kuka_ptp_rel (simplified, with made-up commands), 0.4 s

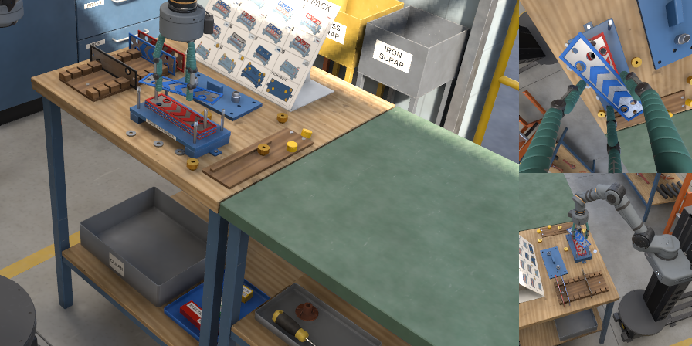R joints 20 26 38 91 -16 60 8, 487 -349 988, 0 0 -100, 94 34 0, 78. Torso joints 819. Base. Camera -554 -1477 1812, 64 52 -57, 68 -73 10

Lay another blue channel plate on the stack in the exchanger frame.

PTP_REL {A1 -2.24, A2 3.07, A3 0.59, A4 0.31, A5 0.50, A6 -0.96, A7 15.24}
GRIP(68.4)
